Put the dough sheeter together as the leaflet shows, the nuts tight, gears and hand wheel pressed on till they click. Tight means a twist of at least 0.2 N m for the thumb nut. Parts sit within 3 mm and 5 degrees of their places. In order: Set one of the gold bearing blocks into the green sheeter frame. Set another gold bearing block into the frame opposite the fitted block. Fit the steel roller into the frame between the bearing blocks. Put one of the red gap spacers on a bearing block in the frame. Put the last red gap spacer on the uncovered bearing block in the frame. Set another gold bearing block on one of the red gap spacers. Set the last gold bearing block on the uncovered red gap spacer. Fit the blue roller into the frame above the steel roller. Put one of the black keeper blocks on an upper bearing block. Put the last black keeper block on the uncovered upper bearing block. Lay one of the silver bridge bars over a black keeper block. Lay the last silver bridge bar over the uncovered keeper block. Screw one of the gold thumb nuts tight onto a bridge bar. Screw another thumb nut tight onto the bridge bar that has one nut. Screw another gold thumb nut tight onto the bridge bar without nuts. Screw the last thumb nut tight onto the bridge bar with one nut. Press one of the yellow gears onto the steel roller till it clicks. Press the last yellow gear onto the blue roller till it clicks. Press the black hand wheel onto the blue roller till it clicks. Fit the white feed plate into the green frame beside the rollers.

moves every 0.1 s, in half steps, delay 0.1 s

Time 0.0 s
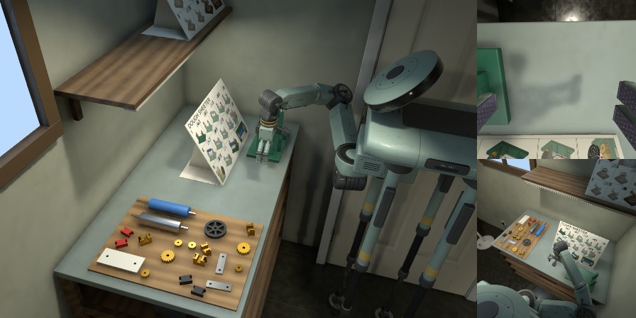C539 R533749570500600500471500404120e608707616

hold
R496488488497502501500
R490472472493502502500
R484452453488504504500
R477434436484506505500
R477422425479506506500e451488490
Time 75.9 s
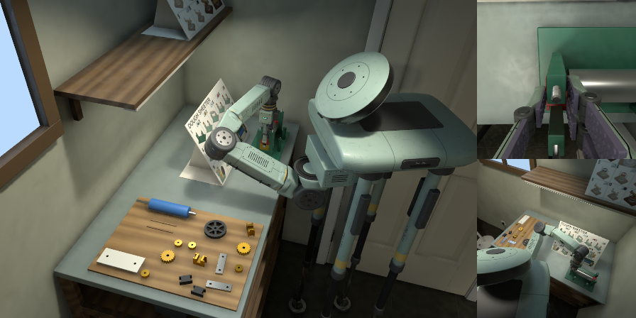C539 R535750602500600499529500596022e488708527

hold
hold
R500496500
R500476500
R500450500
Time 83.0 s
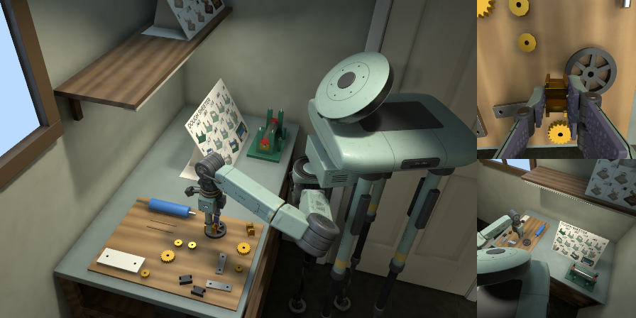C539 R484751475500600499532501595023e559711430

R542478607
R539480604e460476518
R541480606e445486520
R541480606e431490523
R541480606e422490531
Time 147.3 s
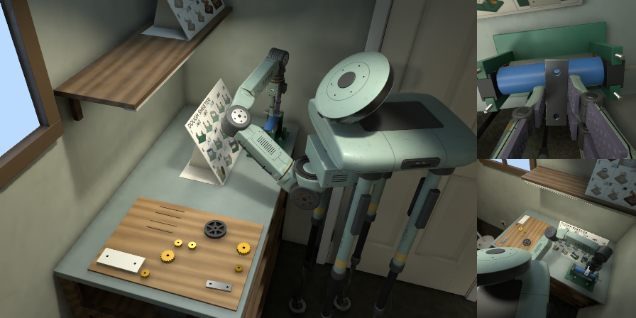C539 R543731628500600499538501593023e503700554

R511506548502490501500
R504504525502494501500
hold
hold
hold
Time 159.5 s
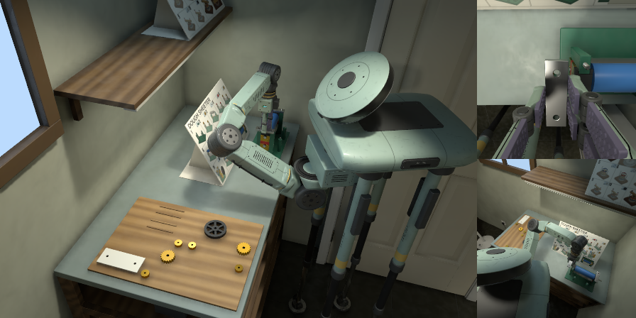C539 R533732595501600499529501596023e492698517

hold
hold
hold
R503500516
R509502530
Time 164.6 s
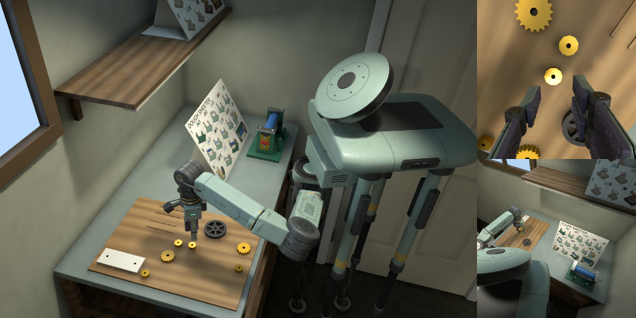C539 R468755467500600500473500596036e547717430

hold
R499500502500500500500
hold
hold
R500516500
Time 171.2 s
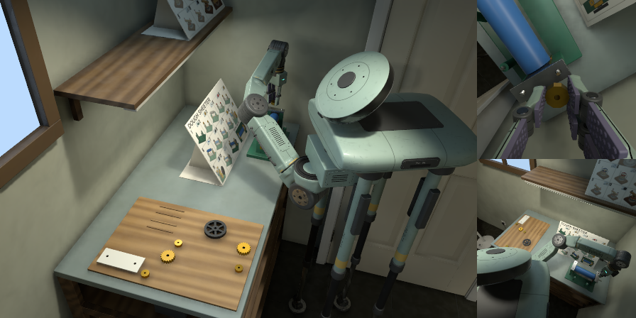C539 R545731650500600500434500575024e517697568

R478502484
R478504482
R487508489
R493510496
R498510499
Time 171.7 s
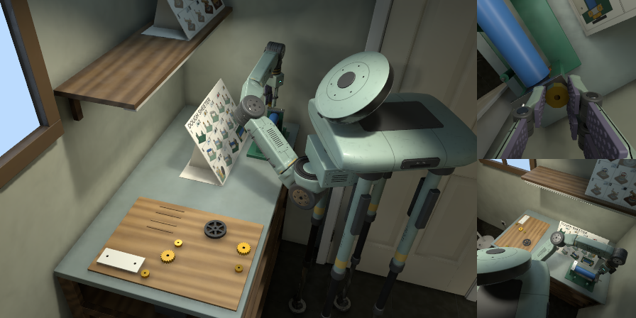C539 R541732647500600500434500575024e513697564

hold
hold
R498502499500544500504
R497502501500588500500e491526514
R497502501500604500500
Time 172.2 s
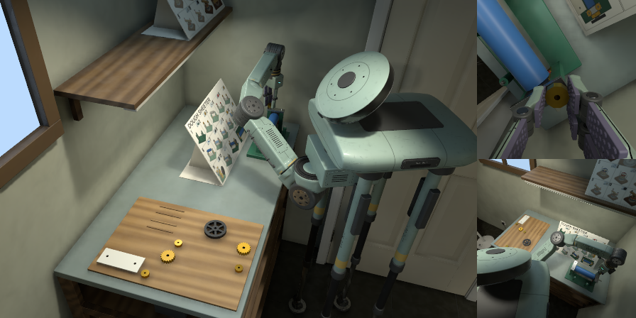C539 R541733647500600500451500587024e512699565

R497502501500608500500
R499502502500610500500
R499502502500610500500
R499502502500608500500
R499500502500608500500
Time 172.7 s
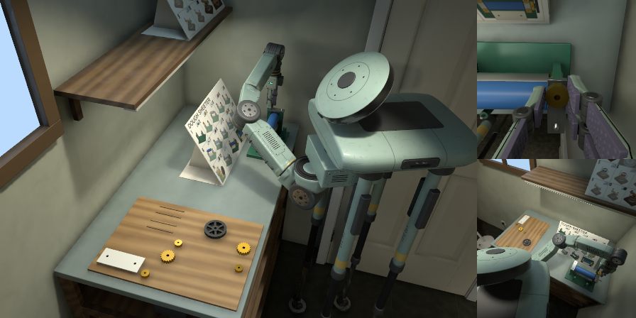C539 R541733647500600500538500593024e511704568

R499502502500610500500
R499502502500608500500
R499502502500606500500
R499502502500608500500e498522512
R499502502500608500500e499510504
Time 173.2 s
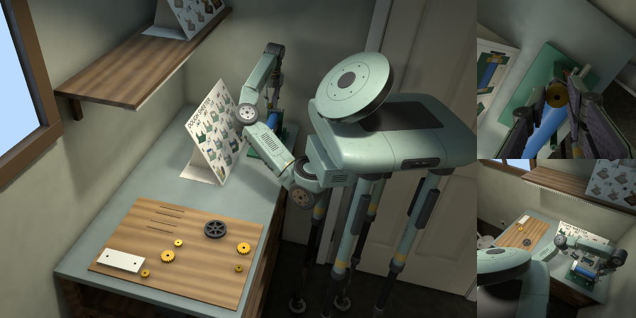C539 R541733647500600500598500519024e510708570

R500502500501606498500e499496497
R500502500500608500500
R500502500500608500500
R500500500500608500500e501498498
R500500500500606500500
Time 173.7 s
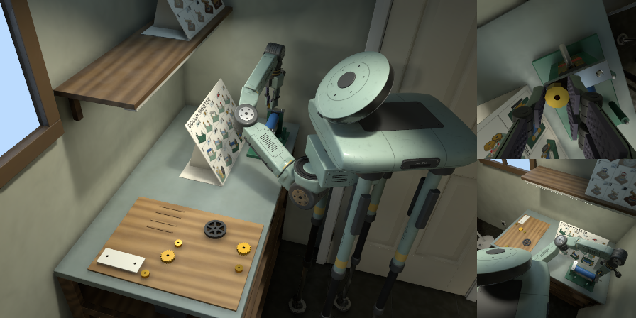C539 R541733647500600500569500427024e510710571

R500500500500608500500
R500500500500608500500e497506501
R500502500500608500500e499490496
R500502500500606500500
R500500500500608500500
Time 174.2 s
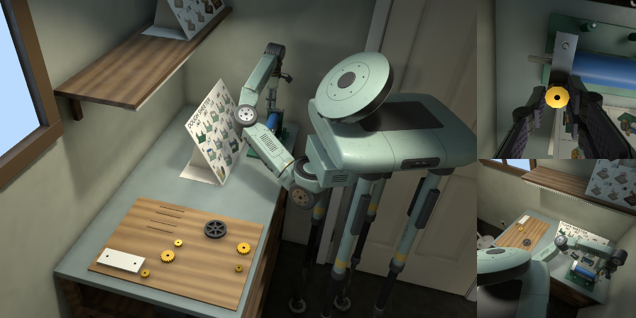C539 R541733647500600500477500403024e510710571

R500500500498610499500e503496499
R500500500500608500500
R498502499500610500500
R498502499500608500500
R498502499500600500500
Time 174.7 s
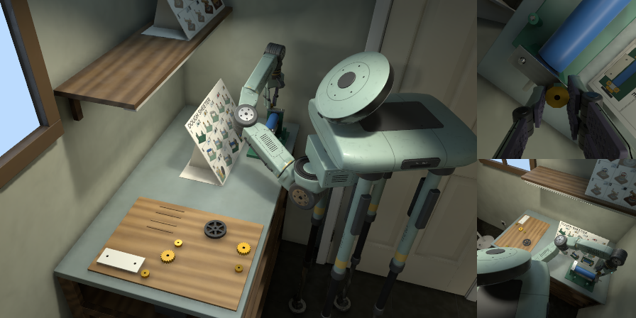C539 R541733647500600500406500466024e510710571

R500502500500564500500
hold
hold
R500500500500500500500
R500502500500492500510
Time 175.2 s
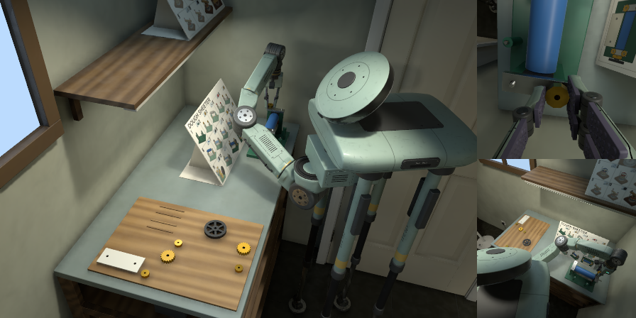C539 R541733647500600500401500514024e510712572

R499502502500456500508
R499502502500416500500
R500498500500396500500
R500498500500390500500
R500500500500390500500
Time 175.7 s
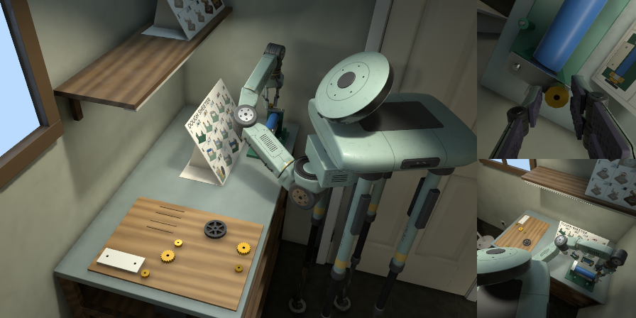C539 R541733647500600500407500463032e510710571

R500500500500392500500
R498500499500390500500
R498500499500390500500
R500500500500390500500
R500500500500392500500
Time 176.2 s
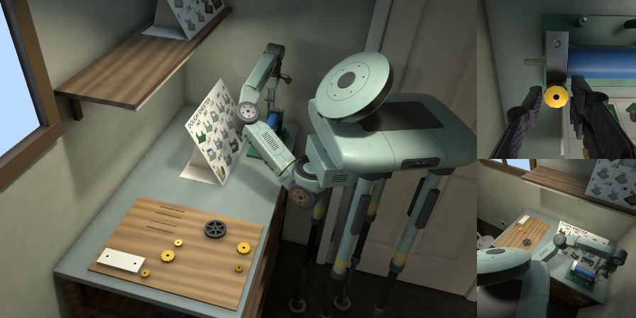C539 R541733647500600500482500402032e511705569

R500498500502392501500
R500500500500392500500
R500500500500390500500e504486493
R499500502500390500500e501496498
R498500499500392500500
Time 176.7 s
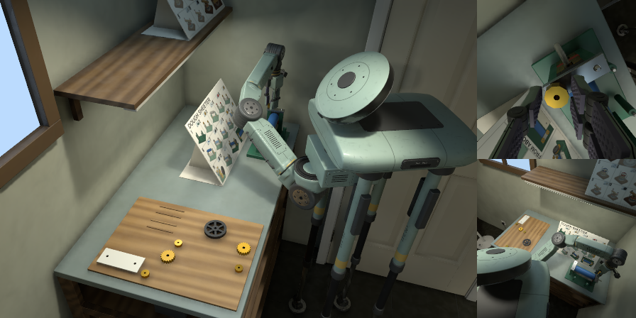C539 R541733647500600500574500432032e512700566

R500500500500392500500e498502499
R500498500500390500500
R500500500500392500500e500504500
R499500497500388500500e498504499
R501500498500392500500
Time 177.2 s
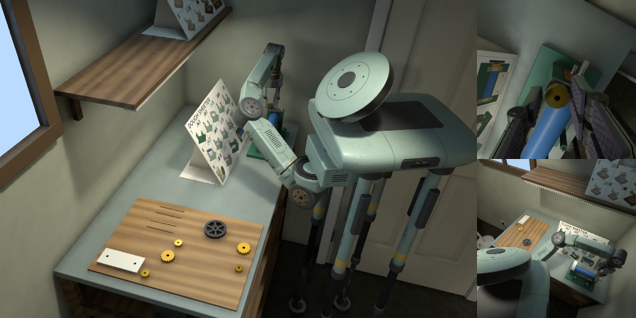C539 R541733647500600500597500525032e512700566

R500500500500390500500e500498500
R502500501500390500500e499500502
R502502501500392500500e499504504
R500500500500390500500e499502502
R500500500500390500500e501500503
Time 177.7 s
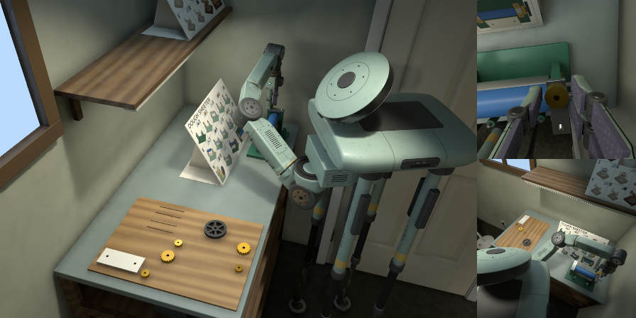C539 R541733647500600500531500595032e512700566

R498500499500392500500e501500504
R500500500500390500500
R500500500500406500487
R500498500500480500500
R500500500500562500500e494520511
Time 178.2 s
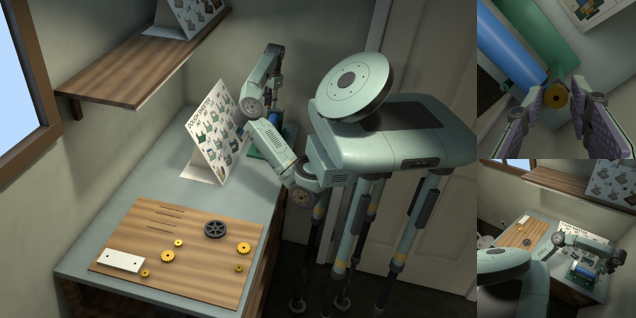C539 R541733647500600500439500579032e513698565

R500502500500604500500
R499502502500612500500
R500502500500612500500
R500502500500612500494
R500502500500612500500
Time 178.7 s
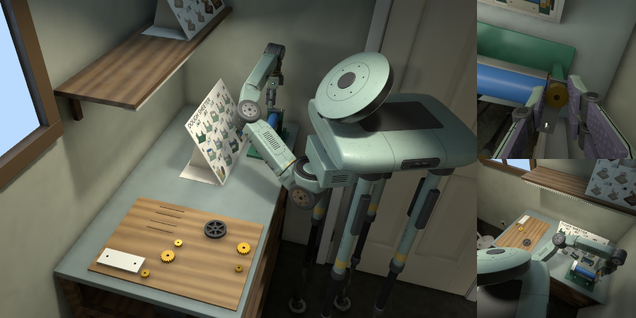C539 R541733647500600500515500599024e511704567

R500502500500612500500
R500502500500610500500
R500502500498612499500
R500502500498610499500
R500502500500612500500
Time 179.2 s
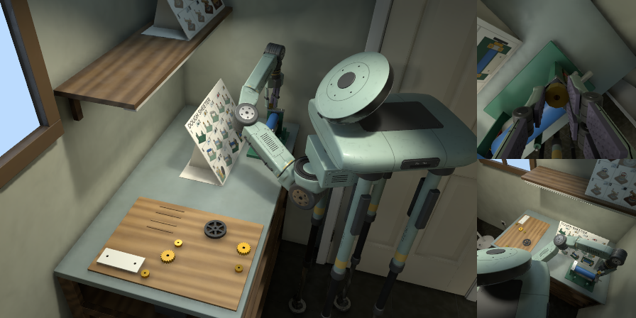C539 R541733647500600500592500539024e510708570

R500502500500610500500e498502499
R500502500500612500500
R500502500500610500500
R500502500500612500500e500498500
R500502500500610500500
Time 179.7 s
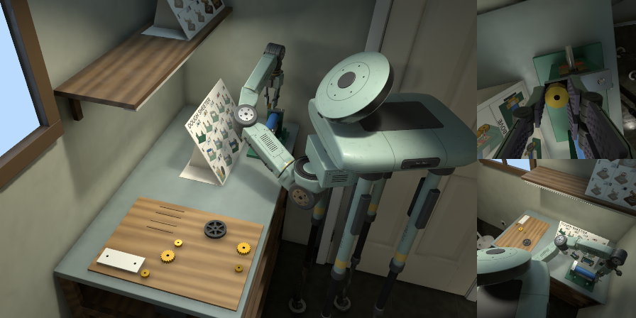C539 R541733647500600500581500441024e510710571

R500502500500612500500
R500502500500612500500e501498498
R500502500500612500500e501490496
R498502499500610500500
R498502499500610500500
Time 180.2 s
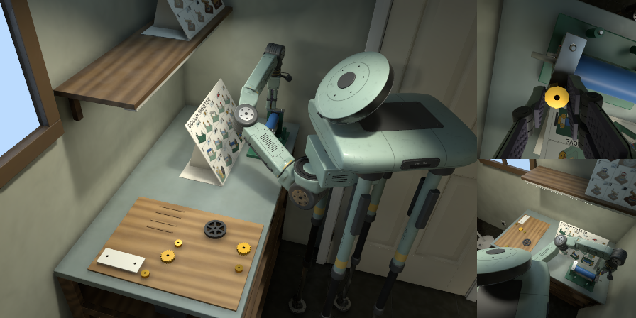C539 R541733647500600500493500400024e510709571

R498502499500612500500e501496498
R500502500500612500500
R500502500500612500500
R499502502500610500500
R499502502500612500500
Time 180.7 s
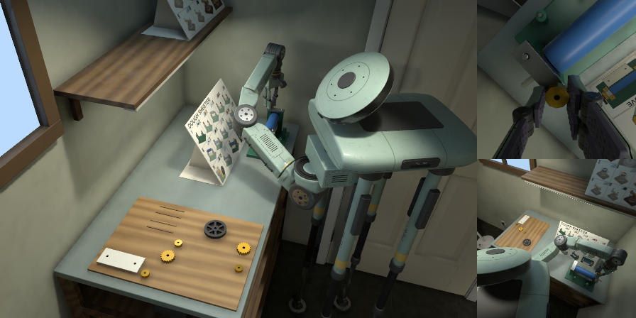C539 R541733647500600500411500454024e510710571

R499502502500602500500
R499502502500564500500
R499502502500526500500
hold
hold
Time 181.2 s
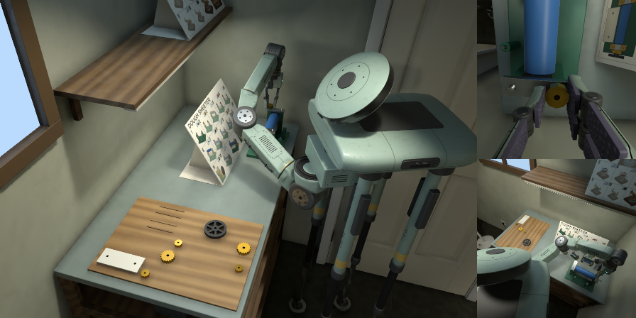C539 R541733647500600500403500523024e510713573

R499502502500454500510
R499502502500408500508
R499502502500388500500
R500498500500388500500
R500498500500390500500
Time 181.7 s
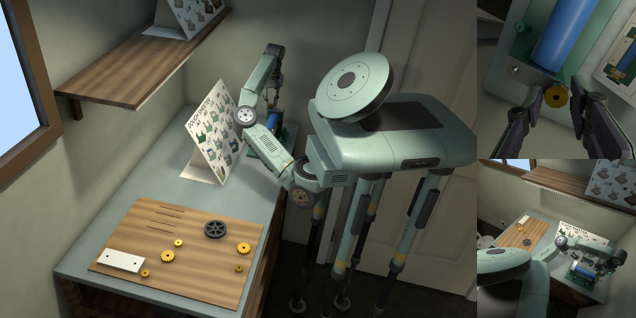C539 R541734647500600500405500470032e510711572

R500500500500388500500
R500500500500388500500
R500500500500392500500
R500500500500390500500
R500498500500390500500
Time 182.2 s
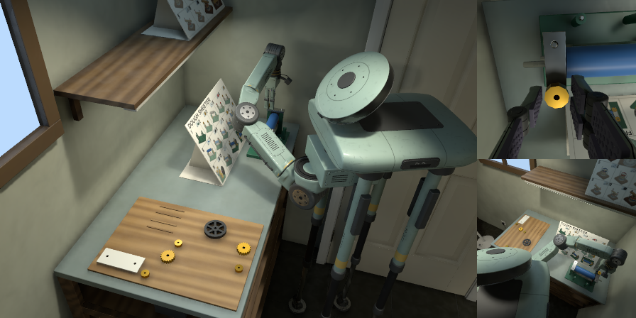C539 R541734647500600500476500403032e511706569

R500500500500388500500
R500500500500390500500
R498500499500388500500
R498498499500388500500e502490494
R500500500500390500500
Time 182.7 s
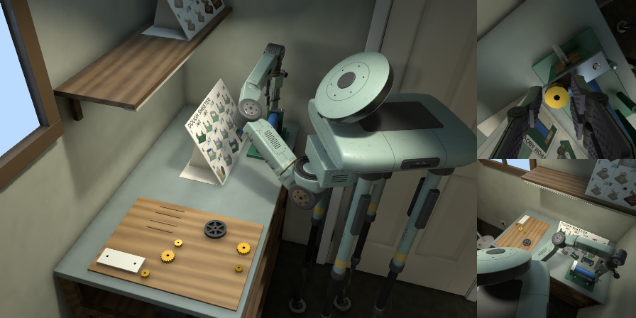C539 R541734647500600500570500429032e512701566

R500502500500388500500e503494499
R500500500500388500500e499502502
R500500500500390500500
R500500500500388500500e499504504
R501498498500390500500
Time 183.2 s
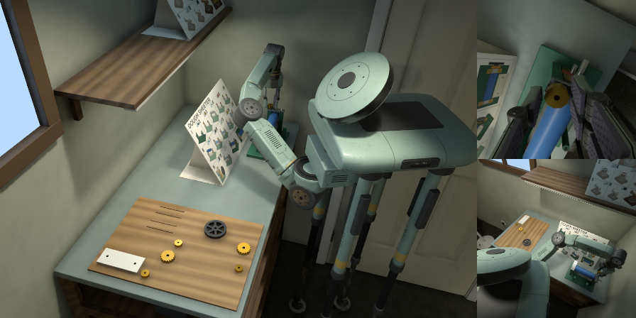C539 R541734647500600500597500522032e512699566

R500500500500388500500e499504504
R500500500500388500500e499504504
R502502501500390500500e500500500
R500500500500388500500e499502502
R500498500500388500500
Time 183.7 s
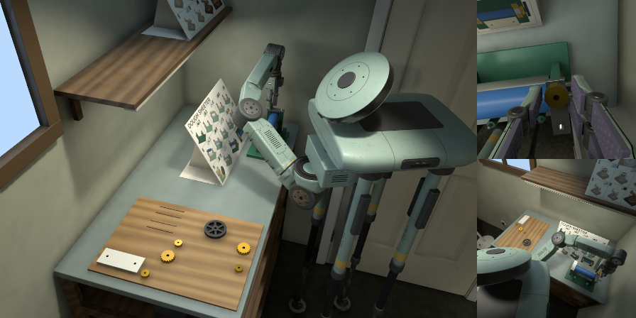C539 R541734647500600500532500595032e512700566

R500500500500390500500e501500503
R500500500500388500500e499502502
R500502500500402500487
R500500500500482500500
R500498500500562500500
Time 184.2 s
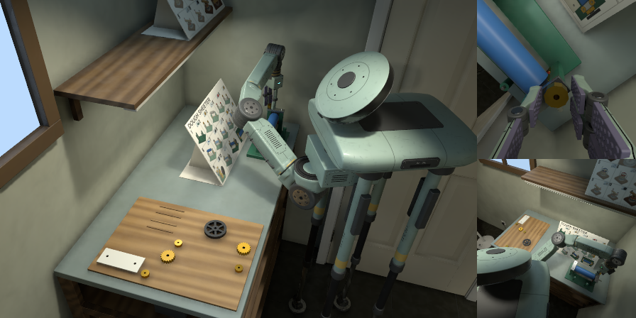C539 R541734647500600500439500579032e512700566

R500500500498604499500
R500502500500612500500
R500502500500612500500
R500502500500610500494
R500502500500612500500e494526513
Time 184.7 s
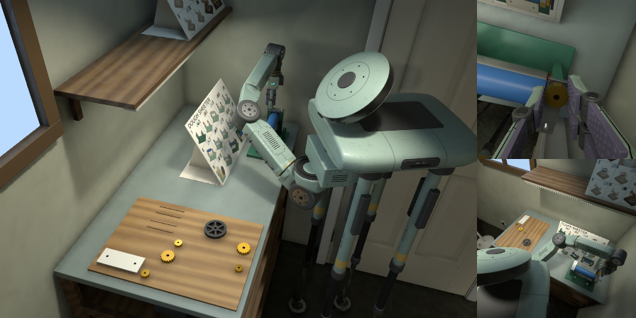C539 R541734647500600500514500599024e511704568

R500502500500612500500
R500502500500610500500
R498502499498612499500
R498502499498612499500
R500502500500612500500e500502500
